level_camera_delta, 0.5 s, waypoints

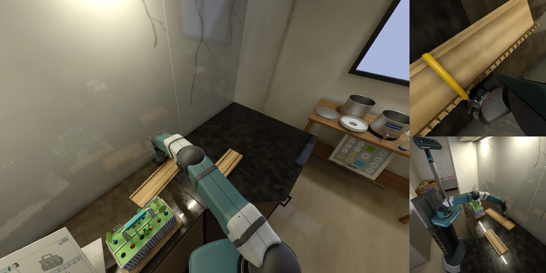R -254 795 664, 13 66 74, -51 68 -53, 8, tips 15 35 123, 24 58 125, 6 59 124. Base. Camera 820, 0 69 72, 100 0 0

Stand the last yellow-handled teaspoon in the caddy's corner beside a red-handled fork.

R500500500500500500502t499497501i500496501m500501501 B500500500
